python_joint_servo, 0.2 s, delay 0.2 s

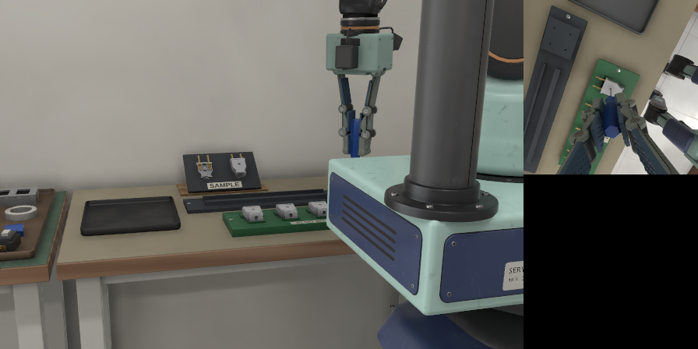R joints -56 37 -69 123 44 50 13, 420 -12 987, 1 -3 -100, -80 -61 1, 16. Torso joints 409. Base. Camera -486 393 1179, 94 -24 -25, -25 -97 1
arm.servo_j([-0.969, 0.639, -1.204, 2.154, 0.768, 0.879, 0.219])
arm.gripper.move(0.016)
torso.move(0.409)
base.move(0.000, 0.000, 0.000)

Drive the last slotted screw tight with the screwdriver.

arm.servo_j([-0.971, 0.618, -1.196, 2.148, 0.729, 0.877, 0.136])
arm.gripper.move(0.000)
